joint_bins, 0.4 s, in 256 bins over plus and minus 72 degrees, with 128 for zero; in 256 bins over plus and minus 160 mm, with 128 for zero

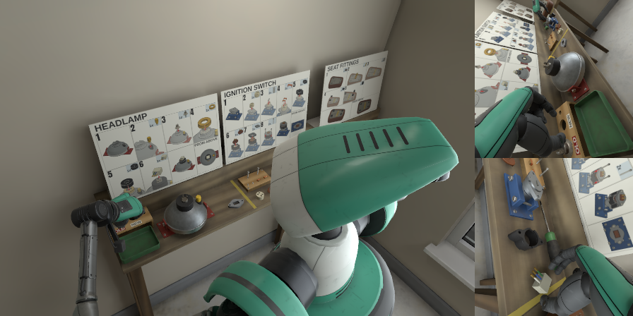R joints 89 117 -103 93 124 -35 -77, 320 -656 39, 15 -30 -94, 91 42 1, 45, tips 15 17 125, 24 77 126, 7 76 126, -10 40 66, -21 39 59. L joints 58 50 -44 98 92 -67 -69, 553 158 128, 42 -7 -90, 8 100 -4, 18, tips 15 -24 124, 15 -70 126, 7 -43 74, -10 -40 66, -22 -39 59. Torso joints 254. Base. Camera -73 428 901, 49 -60 -63, -75 -66 5

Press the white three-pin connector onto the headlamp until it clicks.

130 126 123 126 131 131 124 94 128 131 128 128 125 128 128 127 127 128 127 128 128 127 128 128 128 128 128 128 128 128 47 128 128 128 128 128 128 128 128 128 128 128 128 128 128 128 128 128 128 128
